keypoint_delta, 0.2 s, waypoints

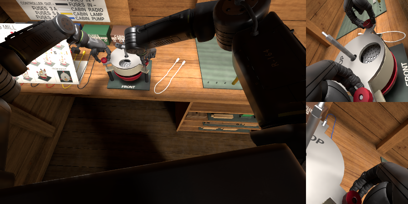R -34 459 490, 0 100 0, 39 0 92, 22, tips 11 21 105, 20 55 106, 5 54 105, -9 35 48, -18 34 43. L -240 459 504, -2 100 0, -86 -2 -51, 27, tips 12 -18 104, 21 -59 106, 5 -57 105, -8 -34 48, -18 -35 43. Base. Camera 1445, 0 87 50, 100 0 0

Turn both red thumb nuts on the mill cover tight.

R498500501506499512494499484t505517496i499491497m500494498r500500500l501499501 L499500498516501481490500520t500501500i500499500m500500500r500500501l500500500 B500500500
